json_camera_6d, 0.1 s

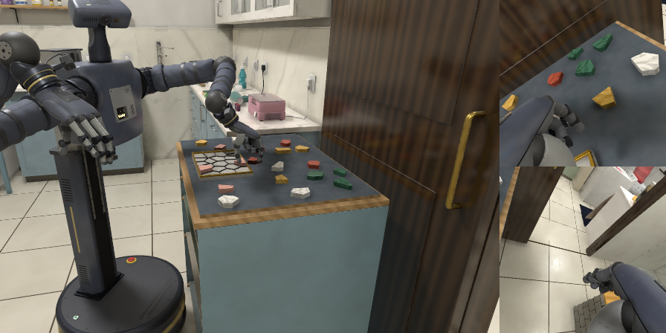R -334 -28 718, -1 93 36, 96 11 -25, 96, tips 15 -12 123, 21 106 124, 4 106 125, -13 107 122, -28 104 102. L -2 -26 1207, 1 97 26, -96 8 -26, 36, tips 15 -12 124, 15 -82 126, 6 -44 74, -10 -40 66, -21 -39 58. Base. Camera 1334, 1 -93 -36
{"right": {"position": [-0.334, -0.028, 0.718], "rotation": [0.268, -0.345, 0.900, 0.963, 0.106, -0.247], "gripper": 0.096, "thumb": [0.015, -0.012, 0.123], "index": [0.021, 0.106, 0.124], "middle": [0.004, 0.106, 0.125], "ring": [-0.013, 0.107, 0.122], "little": [-0.028, 0.104, 0.102]}, "left": {"position": [-0.002, -0.026, 1.207], "rotation": [0.268, 0.243, -0.932, -0.963, 0.082, -0.255], "gripper": 0.036, "thumb": [0.015, -0.012, 0.124], "index": [0.015, -0.082, 0.126], "middle": [0.006, -0.044, 0.074], "ring": [-0.010, -0.040, 0.066], "little": [-0.021, -0.039, 0.058]}, "base": [0.000, 0.000, 0.000]}

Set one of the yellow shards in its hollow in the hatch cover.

{"right": {"position": [-0.334, -0.028, 0.718], "rotation": [0.268, -0.345, 0.900, 0.963, 0.106, -0.246], "gripper": 0.096, "thumb": [0.015, -0.012, 0.123], "index": [0.021, 0.106, 0.124], "middle": [0.004, 0.106, 0.125], "ring": [-0.013, 0.107, 0.122], "little": [-0.028, 0.104, 0.102]}, "left": {"position": [0.053, -0.013, 1.199], "rotation": [0.241, 0.209, -0.948, -0.970, 0.083, -0.228], "gripper": 0.036, "thumb": [0.015, -0.011, 0.124], "index": [0.015, -0.082, 0.126], "middle": [0.006, -0.044, 0.074], "ring": [-0.010, -0.040, 0.065], "little": [-0.021, -0.040, 0.059]}, "base": [0.000, 0.000, 0.000]}
